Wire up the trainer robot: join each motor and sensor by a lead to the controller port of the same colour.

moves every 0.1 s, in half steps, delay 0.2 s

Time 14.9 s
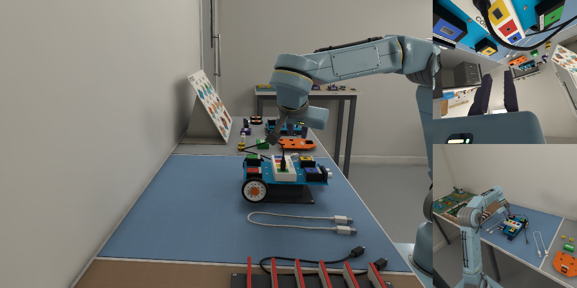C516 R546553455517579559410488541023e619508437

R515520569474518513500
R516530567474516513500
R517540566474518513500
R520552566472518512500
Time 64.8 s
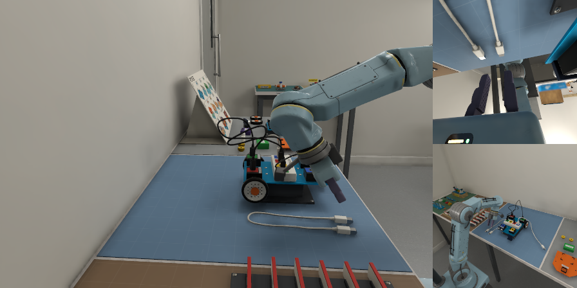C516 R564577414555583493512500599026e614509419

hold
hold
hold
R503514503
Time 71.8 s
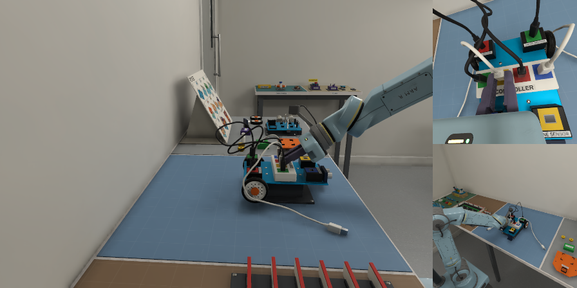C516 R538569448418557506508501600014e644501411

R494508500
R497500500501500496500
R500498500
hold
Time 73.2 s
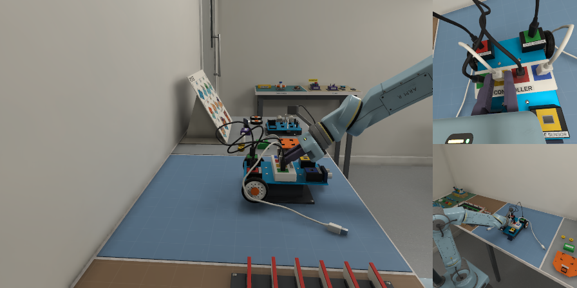C516 R538569448419558506508501600019e644501411

R531464505507474501500
R527476509510458498500
R522484512513450498500
R517492514514446500500
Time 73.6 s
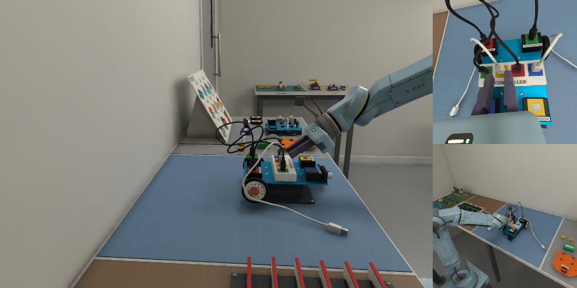C516 R543563449419558496494497600019e648501409

R515498514514446500500
R513500515513446498504
R513500515513444498500
R512502514513446501500
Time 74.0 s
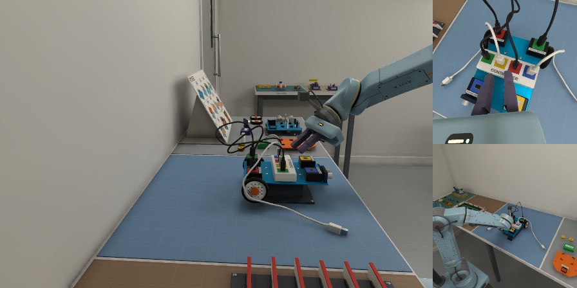C516 R547561452426560471455487588019e643502414

R513504515513446501500
R513504518514446500500
R512506517514446500500e463516548
R512506517514446500500
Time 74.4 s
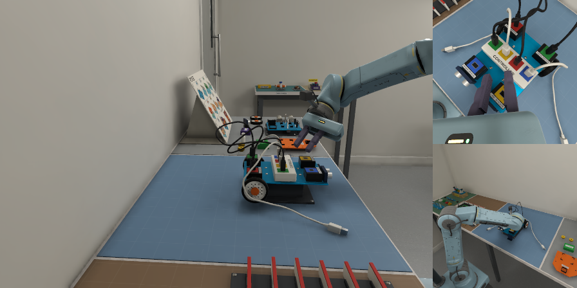C516 R550562455442564450424480561023e634504422

R512508519514446500500
R510508518514444500500
R510510521514446500500
R510510521514446500500
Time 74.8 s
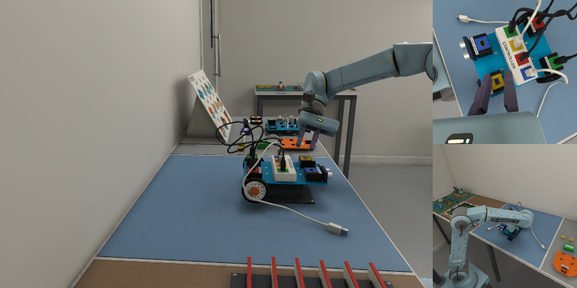C516 R553563459466571438406475523023e626507432

R510510521514446500500
R509512522514446500500
R508512521514446500500
R506512520514446500500
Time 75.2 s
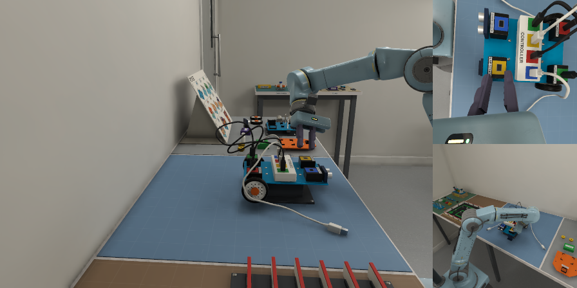C516 R555565464492577437405475481023e619512440

R508512518514446500500
R508512518514446500500
R508510518513446498500
R505510518514444497500
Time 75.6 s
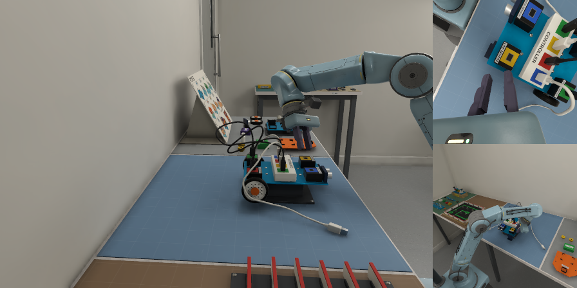C516 R557568468516583447421479442023e614516445

R502508521513446498500
R502508524511446497500
R501510528511446497500
R499510530510444495500
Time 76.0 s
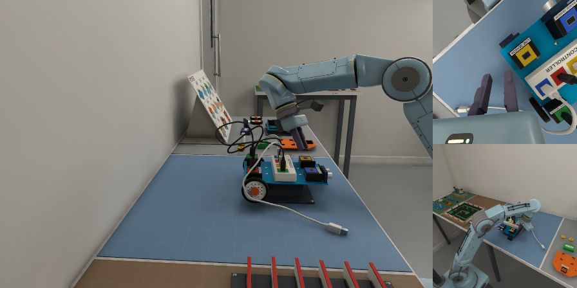C516 R558570473536587466451486414023e610519447

R498510537510446493500
R494510544510446493500
R490512548508446491500
R490512554508446491500
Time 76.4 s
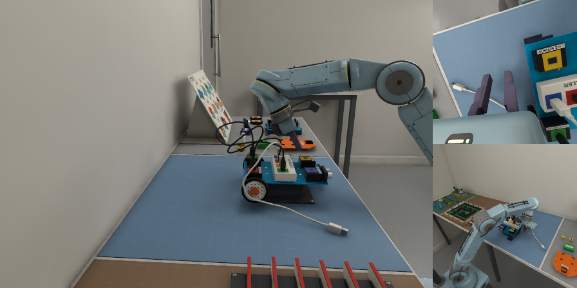C516 R557572481549587494496495400023e605521447

R488514560508446491500
R486514564507446490500
R486518564507446490500
R489518561508446491500e505504515
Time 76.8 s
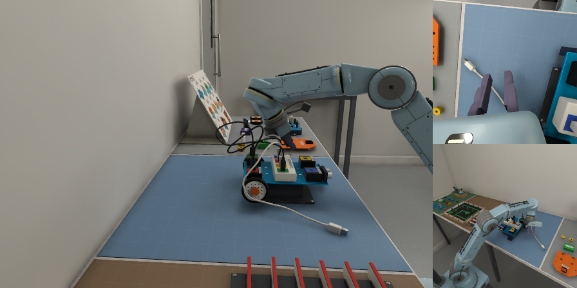C516 R555575492553583517532499405023e602523448

R493518554507452493500
R494520544505456494500
R499516527504468496500
R502510516503480497500
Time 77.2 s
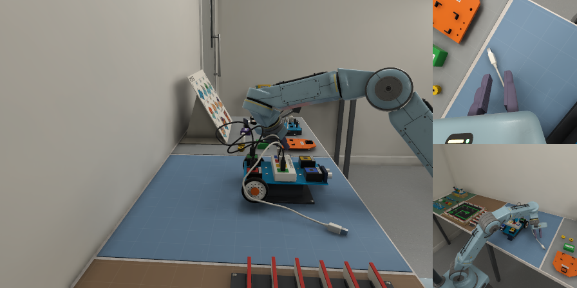C516 R552579505547579540565500424023e602525451

R500504508503490500500
R500502503503494500500
hold
hold
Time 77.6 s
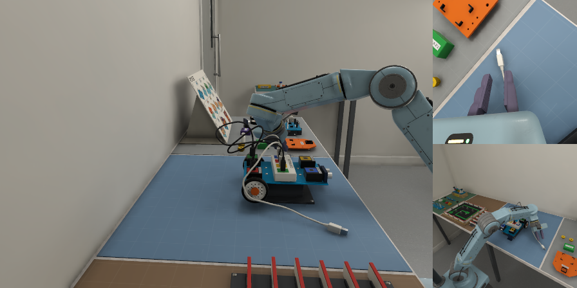C516 R552581508542577548575500434023e604524451

hold
R504510507
R510522515500498500500
R516532524500496500500
R518534525
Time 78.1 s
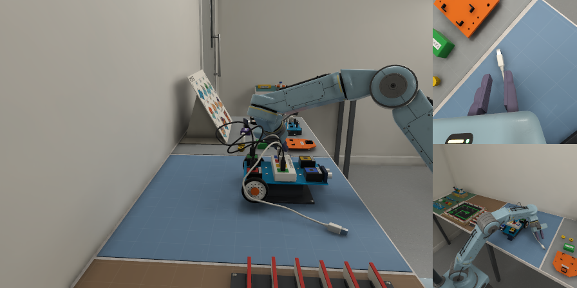C516 R553583509542576549576500435023e605524452

R516530521
R513524515
R509518511
R504512507
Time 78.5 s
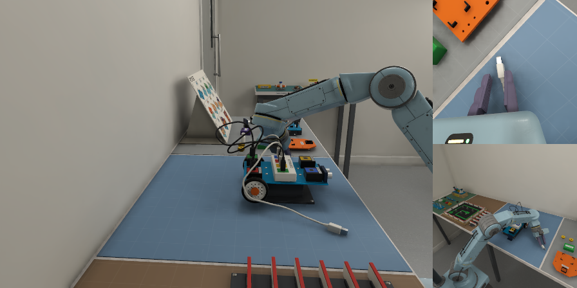C516 R556589514541576550577500436023e606524454

R503504503
R501500501
hold
R500500500500498500477
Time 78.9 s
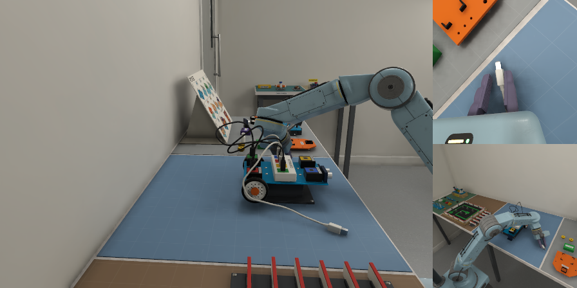C516 R558591515541576550577500436023e606525456

hold
hold
hold
hold
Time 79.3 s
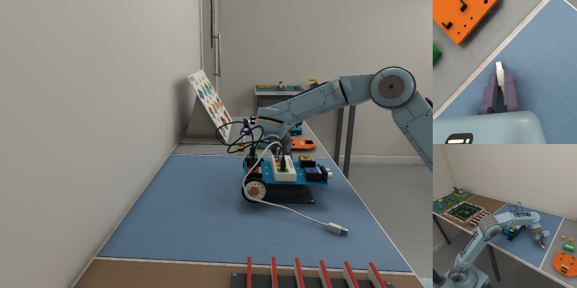C516 R558591515541576550577500437012e607525456

hold
hold
hold
R498488496502506504500
R497476489503512511500e508492497
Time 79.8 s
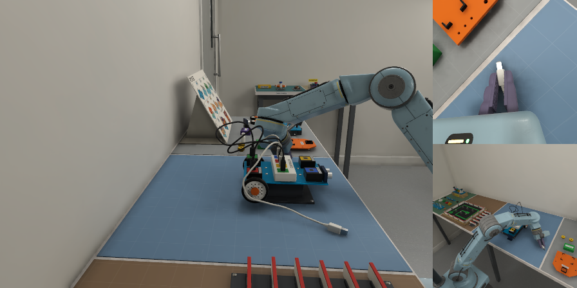C516 R558591515541576550577500437011e607525456

R495468479506518517500
R496466472508522521500
R495466465509524522500
R498470462511526524500
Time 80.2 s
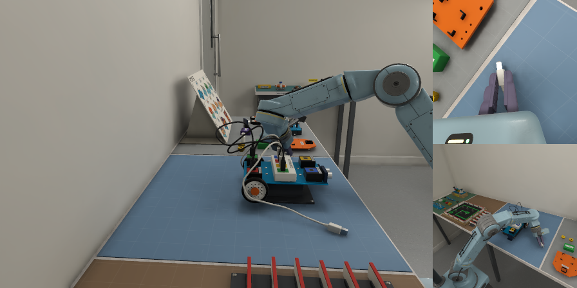C516 R557585511538579548568512428011e609522453

R496474458509526525500
R497472456511526527500
R497476459509526525500
R496476458511528527500
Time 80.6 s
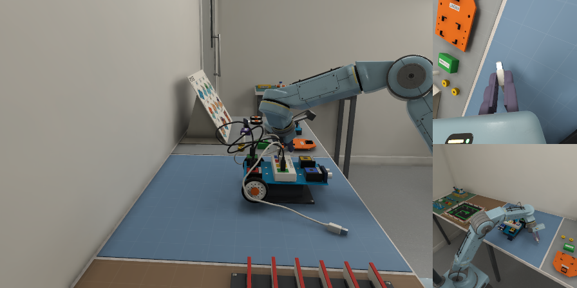C516 R556579504533582548551527419011e612518448

R496478458509526525500
R499478458509526525500
R499480458509526525500
R497480456512526525500
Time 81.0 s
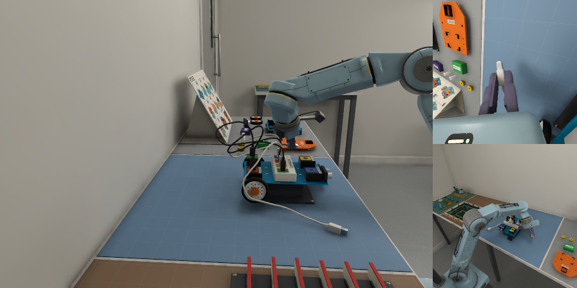C516 R556574494526584548527541413011e616513442

R497480459511526524500
R497478459509528525500e521486475
R497480459509528525500e522488477
R499480460511526527500
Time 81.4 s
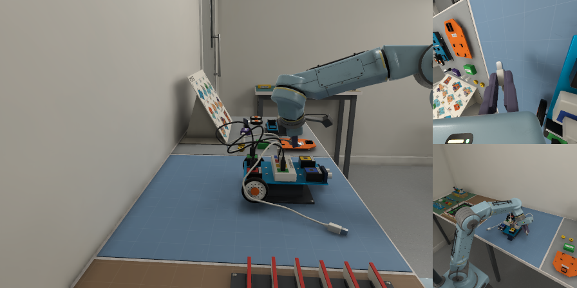C516 R555569484519584550497552415011e622509433

R497478459509526525500
R498476462509526525500
R497476459509526525500
R499474460511526524500
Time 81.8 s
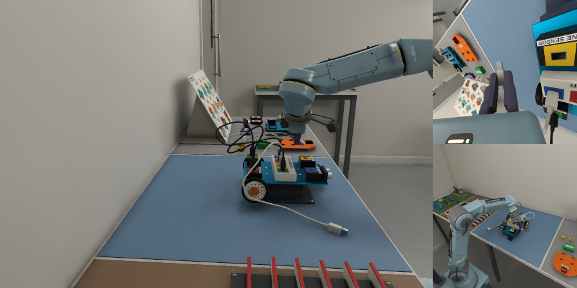C516 R554564475513583554469555422011e626506427

R497474459512528525500
R497476459509526525500
R499478460509526525500
R499480458509526525500
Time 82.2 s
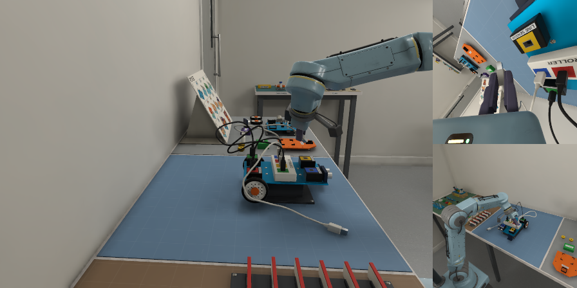C516 R554559467509581558447553434011e628505422

R499482458509526525500
R499484458511526527500
R499488458512526525500
R499492458511528524500
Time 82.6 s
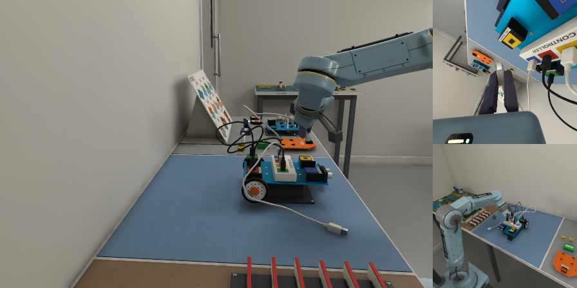C516 R554555458506578562426545450011e631503417

R499498458509528525500
R500502459511526527500
R500504462511526527500
R499506463509526525500
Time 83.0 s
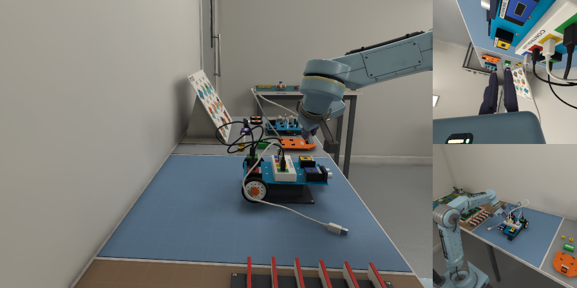C516 R554554447504573568408530473011e633503413

R499510466509526525500
R501514470509526525500
R501516482509524522500
R501516490509522520500
